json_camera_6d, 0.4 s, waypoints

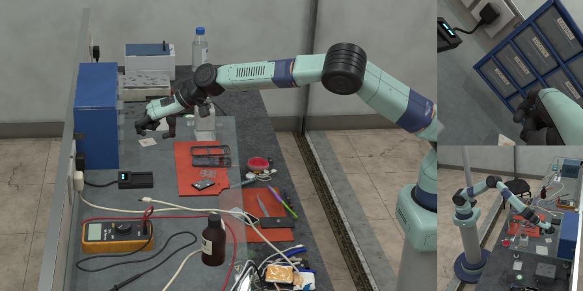R -186 -23 2055, -30 76 57, -93 -10 -35, 30, tips 16 15 109, 16 77 108, 6 44 74, -10 40 66, -22 39 59. Camera 1022, 3 -87 -49
{"arm": {"position": [-0.186, -0.023, 2.055], "rotation": [0.211, 0.638, -0.741, -0.931, -0.099, -0.351], "gripper": 0.030, "thumb": [0.016, 0.015, 0.109], "index": [0.016, 0.077, 0.108], "middle": [0.006, 0.044, 0.074], "ring": [-0.010, 0.040, 0.066], "little": [-0.022, 0.039, 0.059]}}

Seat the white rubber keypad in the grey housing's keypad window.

{"arm": {"position": [-0.196, -0.035, 2.081], "rotation": [0.346, 0.803, -0.485, -0.913, 0.171, -0.370], "gripper": 0.026, "thumb": [0.016, 0.017, 0.106], "index": [0.016, 0.077, 0.108], "middle": [0.006, 0.044, 0.075], "ring": [-0.010, 0.040, 0.067], "little": [-0.021, 0.039, 0.059]}}
